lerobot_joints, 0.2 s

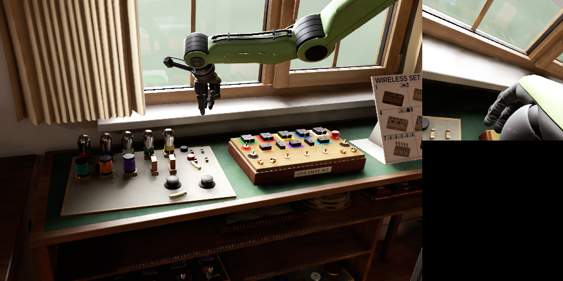R joints 20 40 61 -99 105, 391 -591 199, -5 -2 -100, -58 -81 4, 32, tips 15 23 124, 24 70 125, 6 70 125, -10 40 66. Torso joints 902. Base. Camera 707 380 569, -30 -85 -43, -95 31 3
{"j1.pos": 19.6, "j2.pos": 40.1, "j3.pos": 60.9, "j4.pos": -99.4, "j5.pos": 104.7, "grip.pos": 33, "thumb_x.pos": 15.3, "thumb_y.pos": 23.2, "thumb_z.pos": 124.3, "index_x.pos": 24.1, "index_y.pos": 70.0, "index_z.pos": 125.3, "middle_x.pos": 6.0, "middle_y.pos": 70.4, "middle_z.pos": 125.4, "ring_x.pos": -9.8, "ring_y.pos": 40.3, "ring_z.pos": 66.1, "t1.pos": 902.4, "forward.pos": 0.0, "left.pos": 0.0, "turn_left.pos": 0.0}

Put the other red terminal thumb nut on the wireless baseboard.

{"j1.pos": 19.6, "j2.pos": 40.1, "j3.pos": 60.9, "j4.pos": -99.4, "j5.pos": 104.7, "grip.pos": 33, "thumb_x.pos": 15.1, "thumb_y.pos": 23.0, "thumb_z.pos": 124.3, "index_x.pos": 24.1, "index_y.pos": 69.7, "index_z.pos": 125.2, "middle_x.pos": 6.0, "middle_y.pos": 71.0, "middle_z.pos": 125.4, "ring_x.pos": -9.8, "ring_y.pos": 40.3, "ring_z.pos": 66.2, "t1.pos": 902.4, "forward.pos": 32.0, "left.pos": 0.0, "turn_left.pos": 0.1}
